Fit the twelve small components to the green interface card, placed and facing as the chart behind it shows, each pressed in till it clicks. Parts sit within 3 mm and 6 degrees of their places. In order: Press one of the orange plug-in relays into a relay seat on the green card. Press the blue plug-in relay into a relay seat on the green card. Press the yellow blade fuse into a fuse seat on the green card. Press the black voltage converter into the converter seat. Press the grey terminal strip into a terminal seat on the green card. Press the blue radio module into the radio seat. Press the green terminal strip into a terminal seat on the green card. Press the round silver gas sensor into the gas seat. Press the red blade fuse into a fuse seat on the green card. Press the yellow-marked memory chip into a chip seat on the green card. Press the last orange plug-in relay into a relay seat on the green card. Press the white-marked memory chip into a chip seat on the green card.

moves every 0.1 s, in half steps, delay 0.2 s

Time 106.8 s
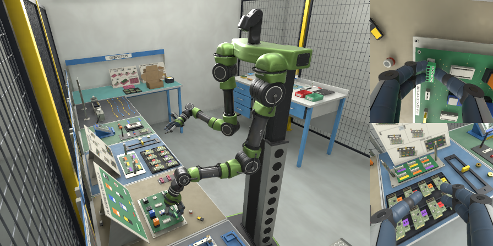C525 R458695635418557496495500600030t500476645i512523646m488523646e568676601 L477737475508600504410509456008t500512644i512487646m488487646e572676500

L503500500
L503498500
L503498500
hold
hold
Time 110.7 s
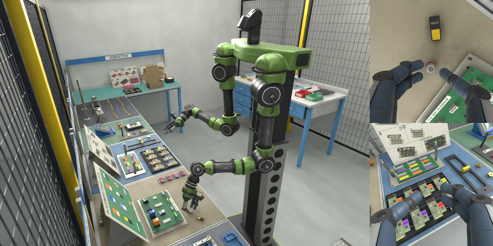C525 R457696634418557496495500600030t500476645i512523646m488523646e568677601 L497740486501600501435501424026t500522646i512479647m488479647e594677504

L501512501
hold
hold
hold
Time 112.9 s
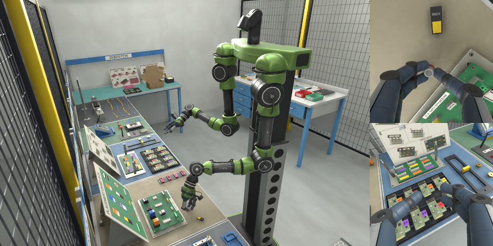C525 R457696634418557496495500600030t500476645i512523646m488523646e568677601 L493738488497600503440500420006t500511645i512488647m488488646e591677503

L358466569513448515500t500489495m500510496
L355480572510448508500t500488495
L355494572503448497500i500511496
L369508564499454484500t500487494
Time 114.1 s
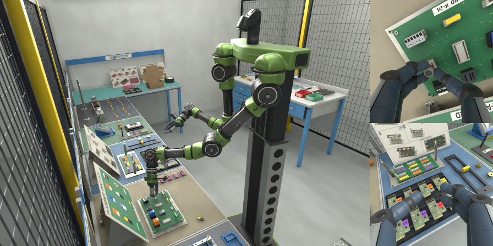C525 R457696635418557496495500600030t500476645i512523646m488523646e568677601 L445734510500600502493502400005t500511645i512488646m488489646e529656513

hold
L501502499504500499500
L502506496510500496500
L502508496
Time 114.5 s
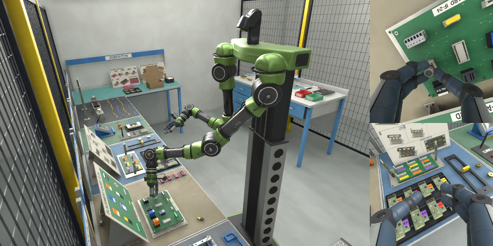C525 R457696635418557496495500600030t500476645i512523646m488523646e568677601 L445734510500600502493502400005t500511645i512488646m488489646e528655513

L503510497507498499500
L501508499
L503508500
L503510500
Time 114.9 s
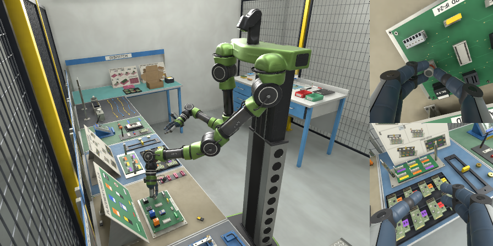C525 R457696635418557496495500600030t500476645i512523646m488523646e568677601 L445735510502600506493507400005t500511645i512488646m488489646e527654512

L504514499
L504518499
L507522499
L507528499
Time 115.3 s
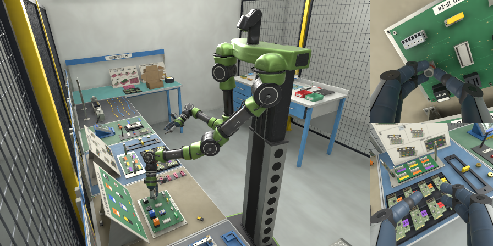C525 R457696635418557496495500600030t500476645i512523646m488523646e568677601 L445737510502600507494507400005t500511645i512488646m488489646e527654512

L510534499
hold
L509530498
L506516497
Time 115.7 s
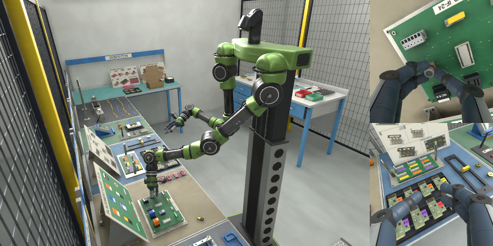C525 R458695635418557496495500600030t500476645i512523646m488523646e568676601 L445737510501600507493507400005t500511644i512489645m488489645e526653512

L503502497
L503500497
hold
L503500500
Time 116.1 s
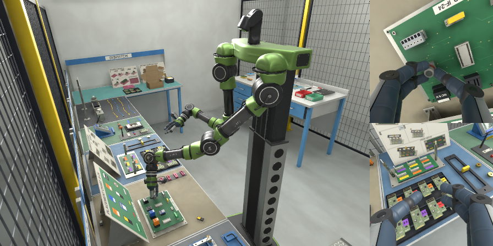C525 R457696635418557496495500600030t500476645i512523646m488523646e568677601 L445737510501600507493507400005t500511644i512488646m488489645e526653512

hold
hold
hold
L501498499
hold
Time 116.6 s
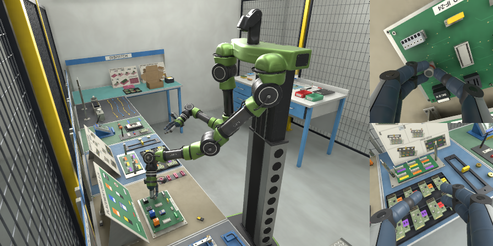C525 R457696635418557496495500600030t500476645i512523646m488523646e568677601 L445737510502600507494507400005t500511644i512488646m488489646e527654512

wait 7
Lt500494498i500506498m500505498
Lt500501500i500499500m500499500
Lt500502500i500498500m500498500
Lt500503500i500497500m500497500
Lt500503500i500496500m500497500
Lt500507500i500493500m500493500
Lt500507500i500493500
Li500496500
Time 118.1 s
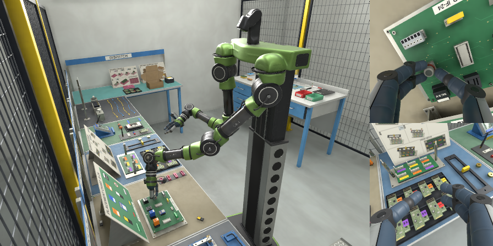C525 R457696635418557496495500600030t500476645i512523646m488523646e568677601 L445737510502600507493507400012t500514645i512484646m488486646e527654512

Li500499500
Lt500501501m500499501
L504492499t500501501
L504482499
L508470515502504509500
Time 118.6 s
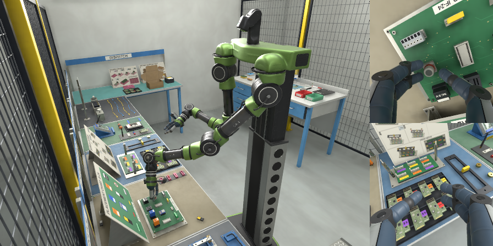C525 R457696635418557496495500600030t500476645i512523646m488523646e568677601 L445737510502600507494507400025t500521645i512479646m488480646e527654512

L515458538503508524500
L529460574506514530500
L543468610506520527500
L550482636506526516500
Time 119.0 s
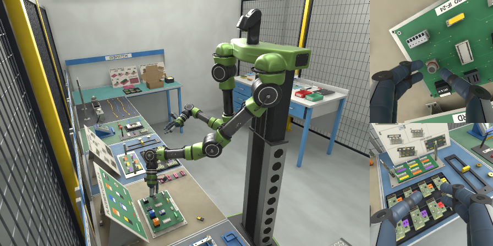C525 R457696635418557496495500600030t500476645i512523646m488523646e568677601 L445733512498600508492507401026t500522646i512479646m488479647e532658512

L552498650503528506500
L549510655502530496500
L547518654498530489500
L542524642494528481500
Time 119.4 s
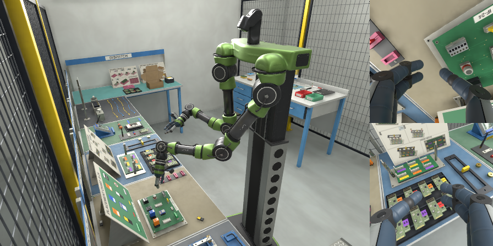C525 R458695635418557496495500600030t500476645i512523646m488523646e568677601 L451730532487599511478508403026t500522646i512479646m488479647e544665517

L538528625488524475500
L529524592488516475500
L518514556490510477500
L510506526
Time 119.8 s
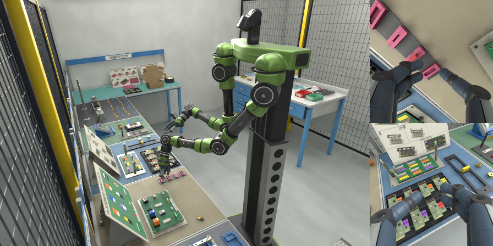C525 R457696635418557496495500600030t500476645i512523646m488523646e568677601 L458734555497600509464507407026t500522646i512479646m488479647e542661527

L505500509498502491500
hold
hold
hold
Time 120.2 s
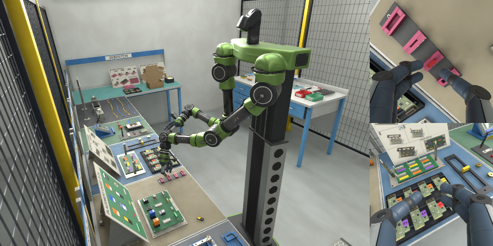C525 R457696635418557496495500600030t500476645i512523646m488523646e568677601 L460736562508600504461507408026t500522646i512479646m488479647e535654534

hold
L501506499t500495500i500504500m500506500
L503514497
L503522497499498501500t500495500i500504500
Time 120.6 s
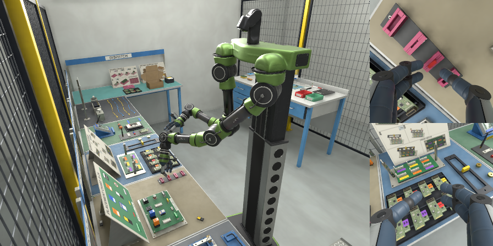C525 R457696635418557496495500600030t500476645i512523646m488523646e568677601 L460736562508600504461507408026t500522646i512479646m488479647e534654535

L503524497t500498499i500501500m500502499
L501520499t500493498i500504499m500505498
L503516500500500500500t500499500i500502500m500501500
Lm500499501
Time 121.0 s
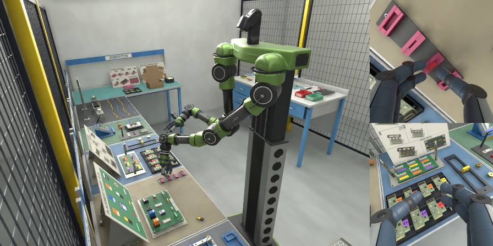C525 R457696635418557496495500600030t500476645i512523646m488523646e568677601 L460739562508600504462507408016t500517645i512483646m488485647e533652535

Lm500498501
L503500497
Lt500501500
Lm500498500
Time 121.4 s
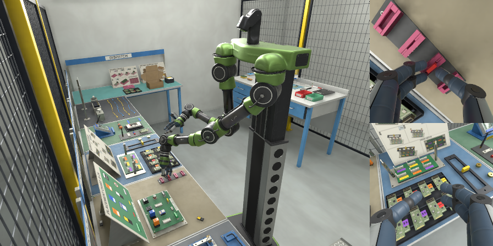C525 R457696635418557496495500600030t500476645i512523646m488523646e568677601 L460741562508600504462507408013t500515645i512485646m488486646e532651536

hold
Lt500496500i500504500m500503500
Lt500495500
Lt500495500i500504500
Lt500495500i500505500m500504500
Lt500495500m500504500
Lt500501500i500505500m500504500
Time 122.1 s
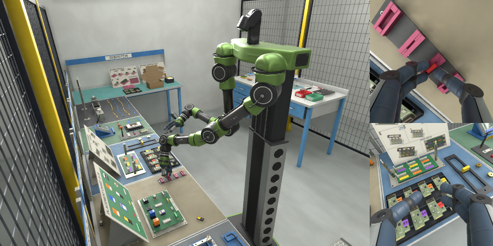C525 R457696635418557496495500600030t500476645i512523646m488523646e568677601 L460741562508600504462507408007t500512645i512488646m488488646e532651536

Lt500501499i500505500m500504500
Li500501500m500504501
Li500499500m500504501
Lt500496498i500504498m500501499
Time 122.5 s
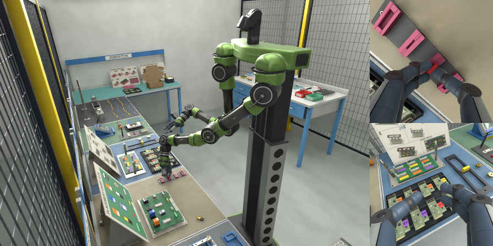C525 R457696635418557496495500600030t500476645i512523646m488523646e568677601 L460741562508600504462507408002t500511646i512493647m488491646e532651536

Lt500488495i500510496m500507496
Lt500482491i500516493m500512493
L501498499t500483491i500517492m500512494
L503490500t500486492
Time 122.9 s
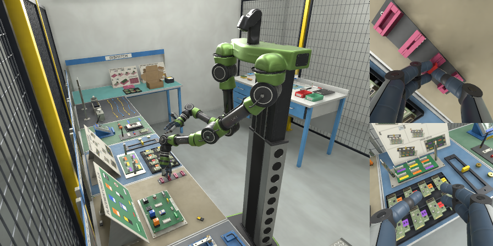C525 R457696635418557496495500600030t500476645i512523646m488523646e568677601 L460741562508600504462507408000t500508644i512494646m488495645e532651536

L503480494t500487493i500518491m500508496
L503462476
L507448448500498500500t500487494
L513446407501498499500
